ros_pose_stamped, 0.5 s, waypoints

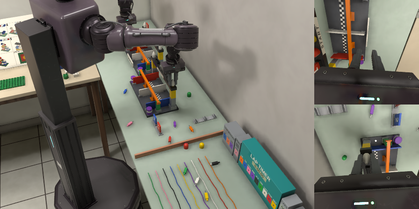R 427 -221 956, 0 0 -100, -92 40 0, 18. L 550 308 972, 0 0 -100, -92 38 0, 25. Base. Camera -514 -1220 1963, 49 59 -64, 75 -66 -3
right_pose: {position: {x: 0.4270, y: -0.2212, z: 0.9556}, orientation: {x: 0.550, y: -0.835, z: 0.001, w: 0.002}}
right_gripper: {position: 0.0179}
left_pose: {position: {x: 0.5495, y: 0.3078, z: 0.9718}, orientation: {x: 0.555, y: -0.832, z: -0.001, w: 0.001}}
left_gripper: {position: 0.0250}
base: {forward: 0.0000, left: 0.0000, turn_left: 0.000}

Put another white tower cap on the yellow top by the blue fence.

right_pose: {position: {x: 0.4257, y: -0.2213, z: 0.9447}, orientation: {x: 0.550, y: -0.835, z: 0.001, w: 0.003}}
right_gripper: {position: 0.0087}
left_pose: {position: {x: 0.5496, y: 0.3078, z: 0.9718}, orientation: {x: 0.555, y: -0.832, z: -0.001, w: 0.000}}
base: {forward: -0.0001, left: -0.0001, turn_left: 0.000}
